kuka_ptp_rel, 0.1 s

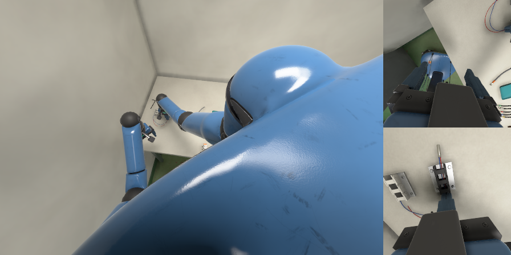R joints 8 33 41 0 -74 45, 598 -288 20, 0 0 -100, -80 -60 0, 1. L joints -36 20 94 0 -115 36, 458 -54 199, 0 0 -100, 0 -100 0, 94. Torso joints 786. Camera 76 -45 892, 33 -32 -89, -70 -71 0

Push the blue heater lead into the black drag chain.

R: PTP_REL {A1 -0.01, A2 -0.06, A3 0.14, A4 0.00, A5 -0.06, A6 0.01}
R: GRIP(13.8)
L: PTP_REL {A1 0.00, A2 -0.03, A3 0.06, A4 0.00, A5 -0.02, A6 0.00}
